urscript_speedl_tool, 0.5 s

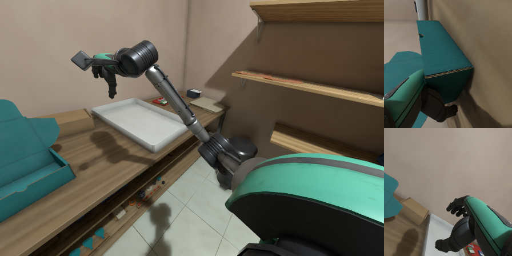R -275 131 435, -45 82 35, -65 -57 51, 72, tips 15 3 125, 21 90 126, 4 90 125, -12 91 122, -27 93 108. L -601 445 179, -72 63 28, -40 -4 -92, 43, tips 15 -18 124, 21 -76 125, 4 -77 125, -13 -76 121, -28 -77 110. Base. Head -46 26. Camera 1295, 6 52 85, 99 -11 0

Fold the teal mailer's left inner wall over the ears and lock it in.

speedl(in_tool([0.000, 0.000, 0.000, 0.00, 0.00, 0.00]), a=5) # right
rq_move(64) # right
set_thumb([0.000, 0.000, 0.000]) # right
set_index([0.000, 0.000, 0.000]) # right
set_middle([0.000, 0.000, 0.000]) # right
set_ring([0.000, 0.000, 0.000]) # right
set_little([0.000, 0.000, 0.000]) # right
speedl(in_tool([-0.006, 0.001, -0.004, 0.00, 0.00, 0.00]), a=5) # left
rq_move(135) # left
set_thumb([0.000, 0.000, 0.000]) # left
set_index([0.000, 0.000, 0.000]) # left
set_middle([0.000, 0.000, 0.000]) # left
set_ring([0.000, 0.000, 0.000]) # left
set_little([0.000, 0.000, 0.000]) # left
set_base([0.000, 0.000, 0.000])
set_head([0.00, 0.00])
